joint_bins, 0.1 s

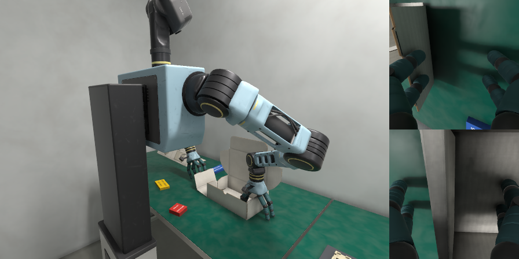R joints 51 36 -91 92 55 -71 -27, 401 -147 836, 0 -4 -100, 1 100 -4, 112, tips 19 -66 131, 19 66 131, -19 67 130, -19 -66 131. L joints 34 60 -67 90 93 -54 -76, 409 236 868, -1 -48 -88, 1 88 -48, 75, tips 18 49 131, 19 -43 131, -19 -43 131, -19 48 131. Torso joints 843. Base. Camera -297 -567 1337, 64 75 -19, 76 -65 -2

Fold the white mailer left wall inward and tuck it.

128 128 128 128 128 128 128 255 128 128 128 128 128 128 128 128 128 128 128 128 128 126 130 134 131 130 132 158 128 127 127 128 129 126 128 129 126 128 127 127 128 128 128 128
